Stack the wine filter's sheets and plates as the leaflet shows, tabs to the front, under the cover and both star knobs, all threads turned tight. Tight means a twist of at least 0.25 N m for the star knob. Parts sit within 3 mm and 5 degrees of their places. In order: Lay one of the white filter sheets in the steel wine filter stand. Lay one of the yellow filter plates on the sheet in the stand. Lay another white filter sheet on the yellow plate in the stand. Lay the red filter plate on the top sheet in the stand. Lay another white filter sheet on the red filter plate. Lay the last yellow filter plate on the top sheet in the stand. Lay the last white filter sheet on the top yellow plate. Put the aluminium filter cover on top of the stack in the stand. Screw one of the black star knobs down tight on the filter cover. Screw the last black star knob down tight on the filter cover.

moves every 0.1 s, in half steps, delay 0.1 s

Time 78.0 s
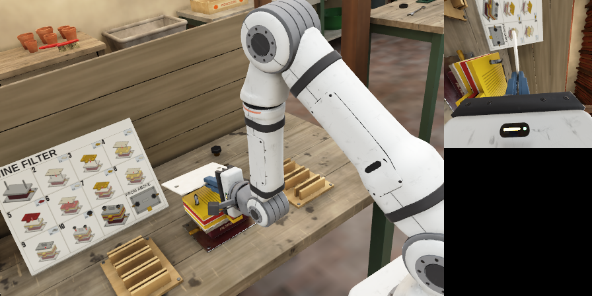C531 R472648456440517578496402518003e517544401

R546528505528508505500
R533522503520506503500
R517512502513504502500
R507504501
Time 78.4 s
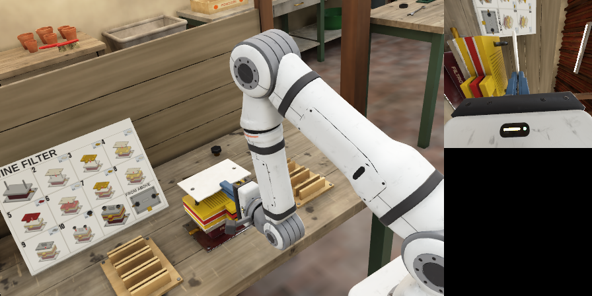C531 R481653457444501583500400501003e511559411

hold
R500500500
hold
R500502500
R500512500
R500522500
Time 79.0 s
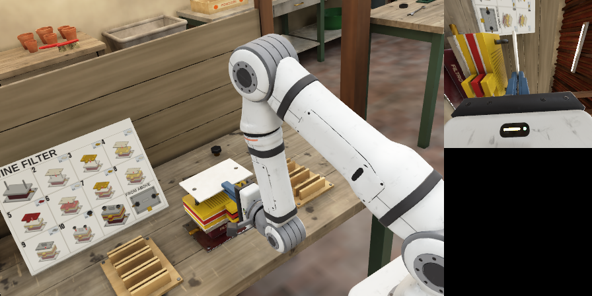C531 R481653457444500583500400500003e511561413

R500528500
R500526500497500499500
R500520500490500494500
R498514501483500489500
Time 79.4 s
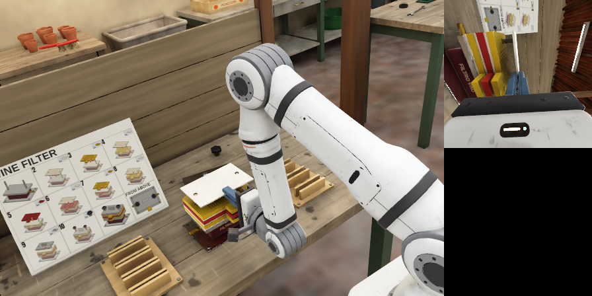C531 R481658457444500583500400500003e508566415

R498506501480500488500
R498502501483500489500
R500500500489500492500
hold
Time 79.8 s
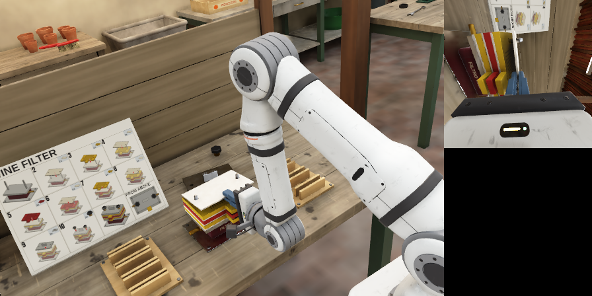C531 R481660457445514582493401512003e511559412

hold
R500500500500500500510
hold
hold
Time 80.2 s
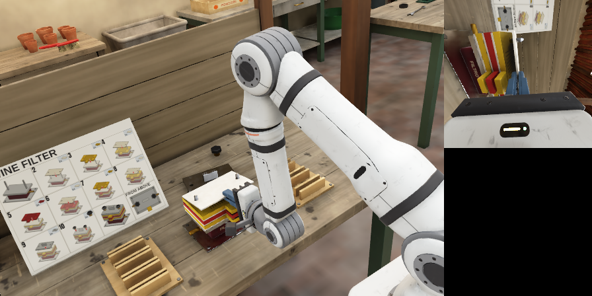C531 R481660457445517582491401514003e512558411

hold
hold
R504500495
R508500489
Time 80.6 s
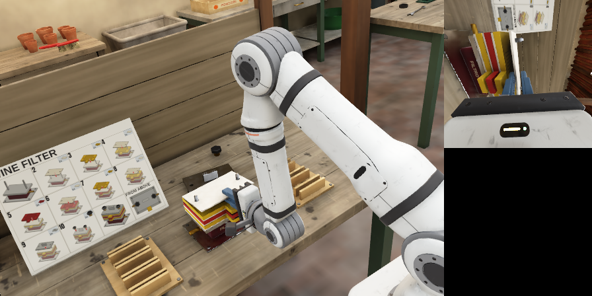C531 R481660457445517582491401514013e512558411

R515498476
R516496466497498499500
R502492458491494496500
R483486455485490492500
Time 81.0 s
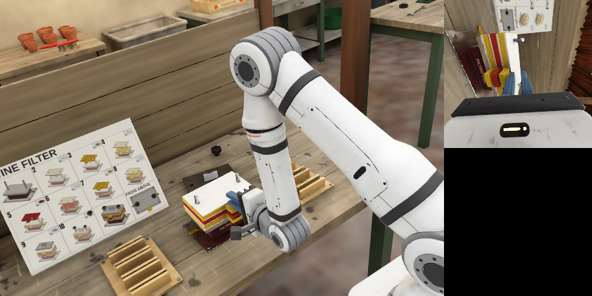C531 R484660452444518581490402515013e512557410

R462482450477486487500
R451480447473484483500
R446480445470482482500
R445482443472482481527
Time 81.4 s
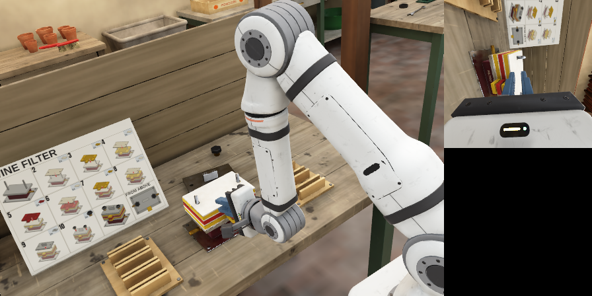C531 R476656442440536571479407529013e515545399

R443484444474482480500
R443486444474480480500
R445488443474480477500
R447488444475480475500
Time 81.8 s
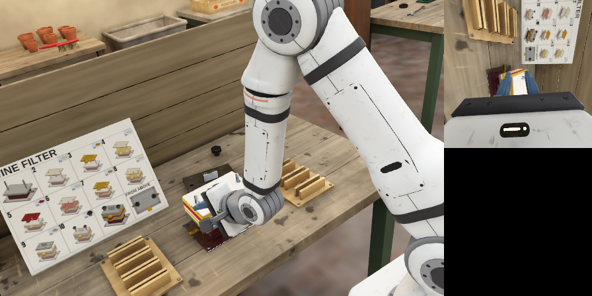C531 R465653431438556555463417542033e522533385

R449490443477480474500
R449492443477480474500
R450492445479482473500
R451492447480482472500
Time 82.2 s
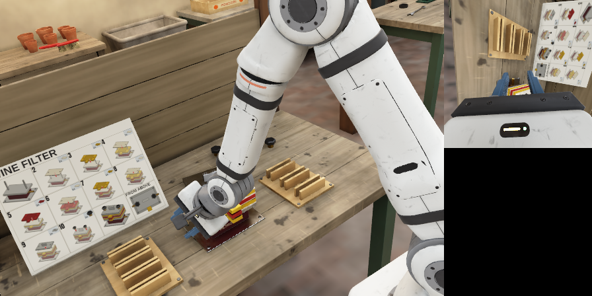C531 R454652419443574536443433547040e526527376

R453494446482482471500
R454494448481480469500
R454492448483482468500
R454490448485482467500
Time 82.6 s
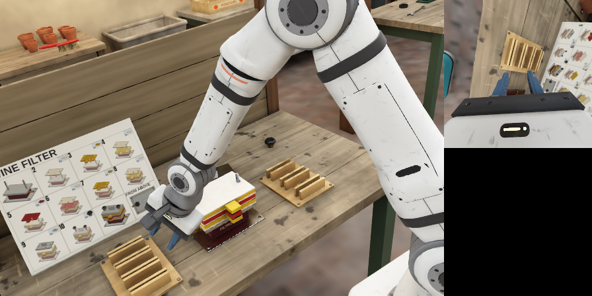C531 R445650409457588520425453546040e524527372

R457492448487482466500
R457492450487484468500
R457492450487484468500
R460490451489484467500
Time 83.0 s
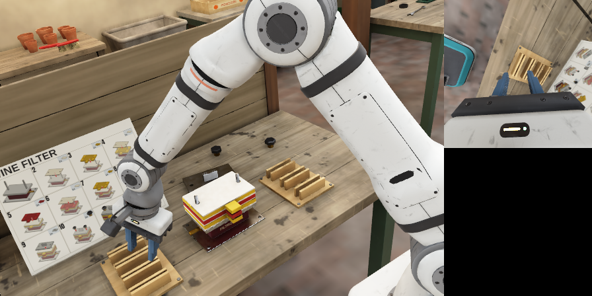C531 R436648399476597508412475540040e517530370

R464488458490486469500
R469488464493488474500
R480492475495492482500
R487496484498494488500
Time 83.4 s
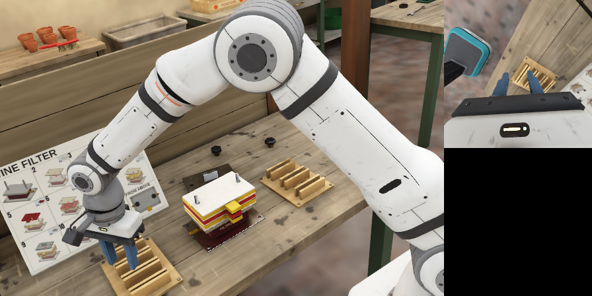C531 R429646390496600501405496532040e507537369

R494498494
hold
R500498500
hold
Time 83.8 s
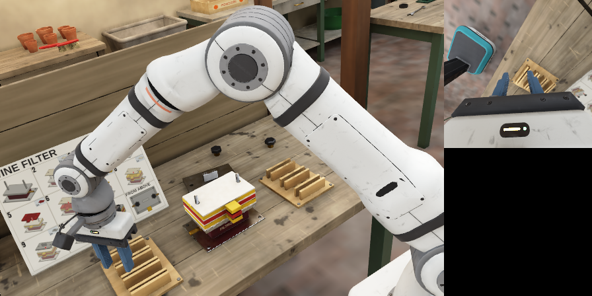C531 R428646389500600500405500530040e504539368

hold
B500500498
B500500491
B500500479
R501500502 B500500464
B500500449
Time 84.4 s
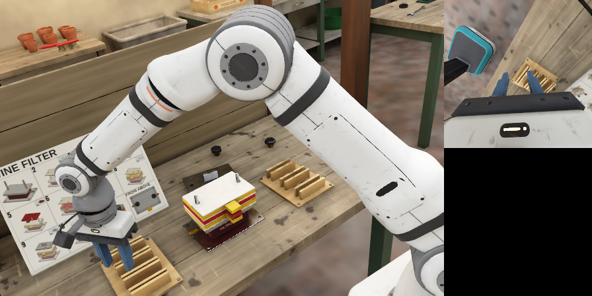C531 R428646390500600500405500531040e505539369

B500499436
R501500502 B501498422
B501498411
R502500504 B501497401
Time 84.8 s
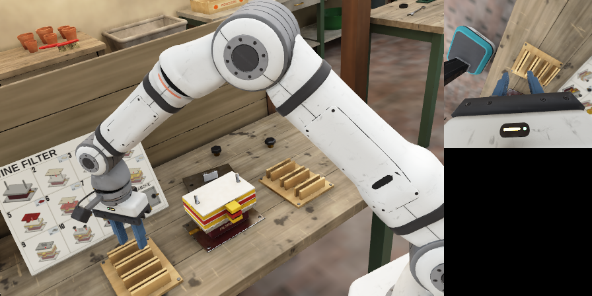C531 R433646407500600500409500541040e507539377

B501495393
R501498502500502500500 B502493388
R498500501 B502492387
B501492385
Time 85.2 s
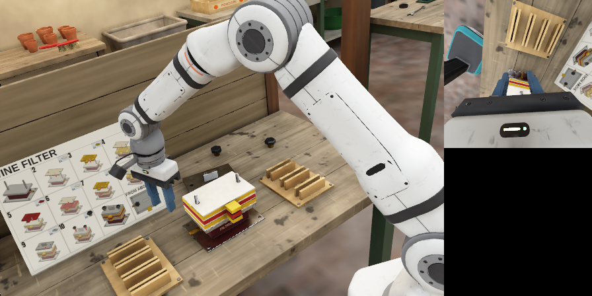C531 R448646436500600500420500560040e513539391

R504498500 B503489385
B504486389
B502487395
B501487401
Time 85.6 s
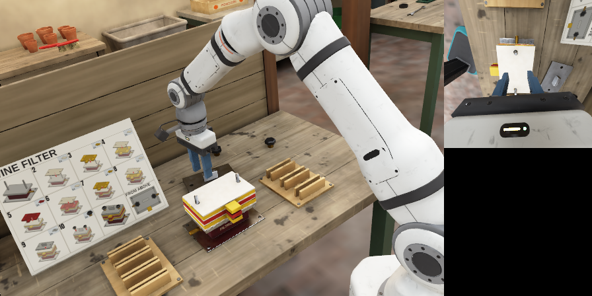C531 R470646466500600500437500578040e523539406

R506492494 B503482413
R494506506 B503481425
B501483435
R506490490 B504480446
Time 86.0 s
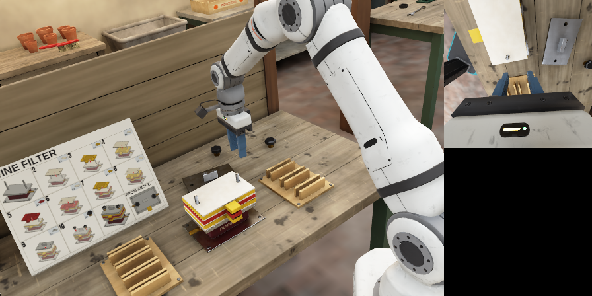C531 R495647486500600500455501589040e535539415

B507476471
R489512508497498499500 B504479491
hold
B505480501
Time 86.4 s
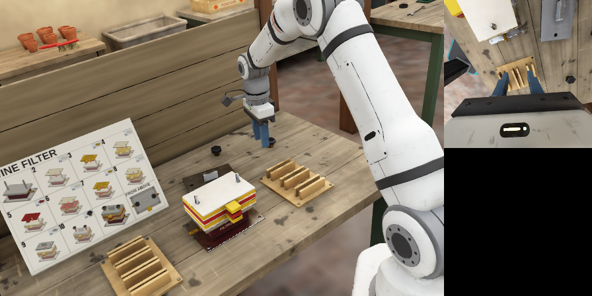C531 R509647495500600499466501594040e540539421

R500504504 B512480501
B522481506
B530482512
B537482515
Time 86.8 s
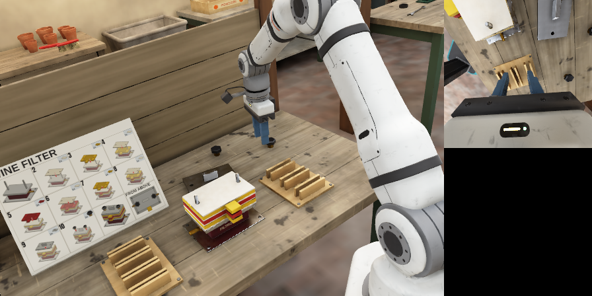C531 R509646498500600500468500595040e537539424

B542483516
B546484517
B548484518
B548485518
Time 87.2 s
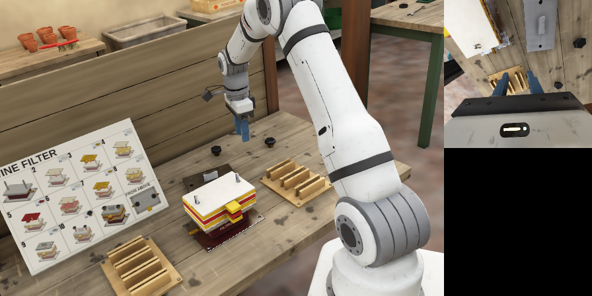C531 R494646506500600500468500595040e523539431

B546485518
B542486518
R501498497 B536486519
B528486519
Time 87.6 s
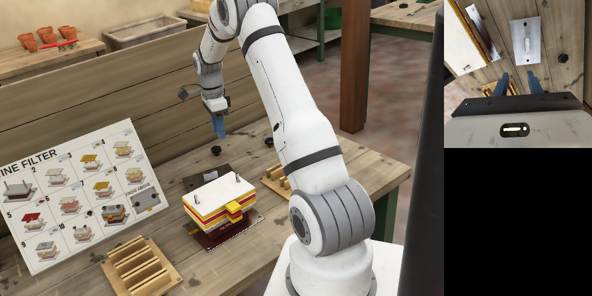C531 R477646513500600500469500595040e506539439

B519487519
B510487519
hold
hold
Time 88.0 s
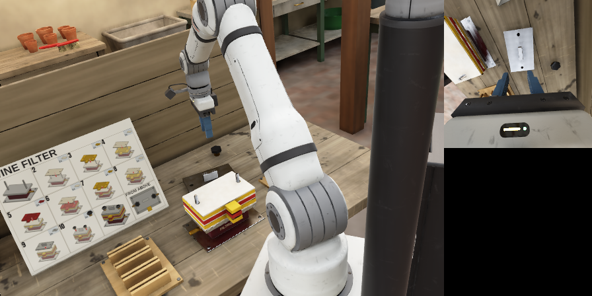C531 R469646517500600500468500595040e497539442

hold
hold
hold
hold
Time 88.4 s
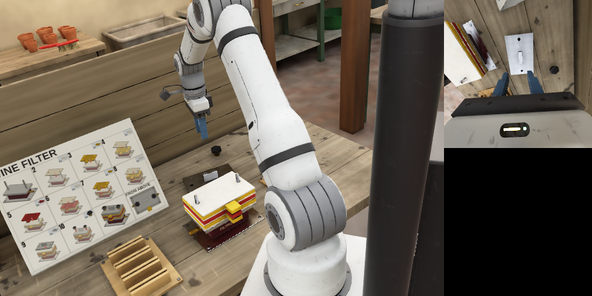C531 R466646516500600500466500594040e496539442

hold
hold
R501516502 B500500500
R501536502
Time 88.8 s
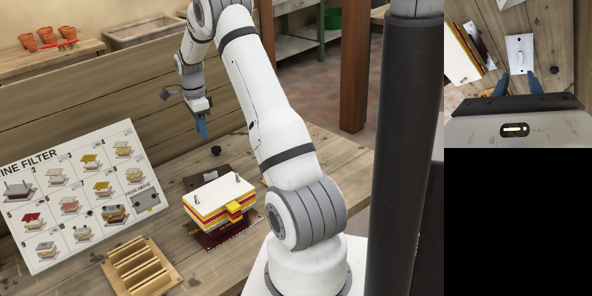C531 R466646516500600500466500594040e496539442

R501570506
R503592505
R506600506
R503592505
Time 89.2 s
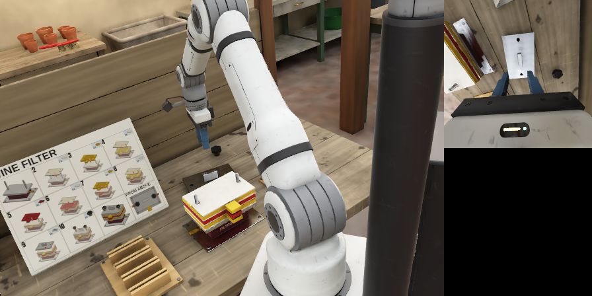C531 R466658517500600500466500594040e494544447

R502568504
R502542504
R501518502
hold
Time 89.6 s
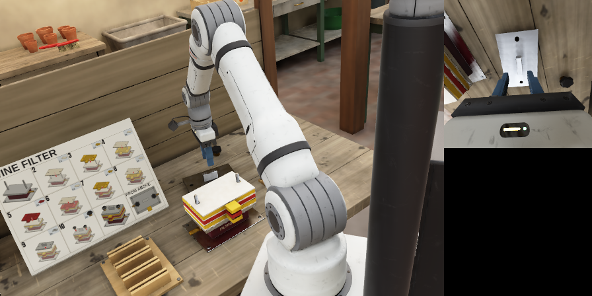C531 R466672518500600500466500594040e492552453

hold
hold
hold
R496528502500498500500
R496554505500496500500
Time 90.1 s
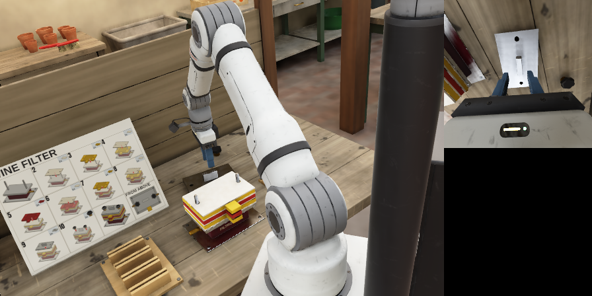C531 R466673517500600500466500594040e492552454

R496566505
R497554504
R499540498
R499528498
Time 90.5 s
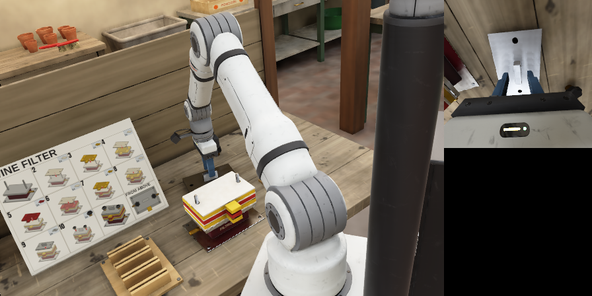C531 R466684518500600500464500593040e490559458

R500516500
hold
hold
R502498499500500500460
